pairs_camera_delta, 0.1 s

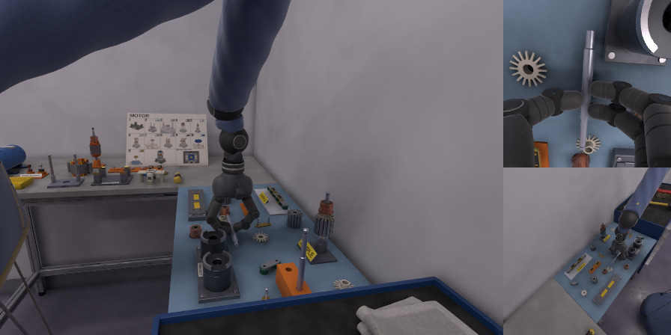R -57 180 777, -4 96 28, -97 3 -24, 5, tips 0 -16 158, 15 12 159, -15 12 160. Base. Camera 417, 4 -96 -28

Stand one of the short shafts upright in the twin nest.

position x=+0 y=-7 z=-2 rotation rx=-0.1 ry=+0.0 rz=+0.1 grip=-5 thumb thumb_x=+0 thumb_y=+6 thumb_z=-3 index index_x=+0 index_y=-4 index_z=-2 middle middle_x=+0 middle_y=-5 middle_z=-2 | base forward=+0 left=+0 turn_left=+0.0
